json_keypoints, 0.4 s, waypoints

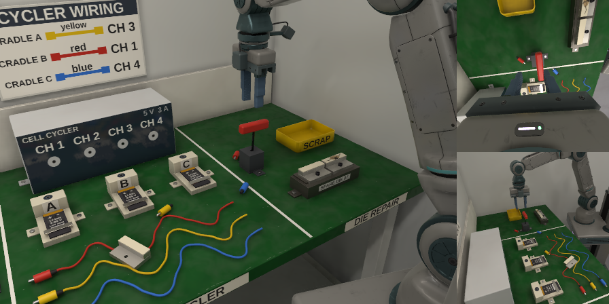R 545 176 178, 0 0 -100, -97 -26 0, 44. Camera -254 433 489, 85 -21 -47, -25 -97 -2
{"arm": {"points": [544.9, 175.2, 298.4, 576.0, 183.9, 178.4, 514.0, 167.3, 178.3]}}

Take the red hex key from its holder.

{"arm": {"points": [529.2, 175.1, 222.4, 559.2, 189.5, 102.7, 498.3, 169.2, 102.2]}}
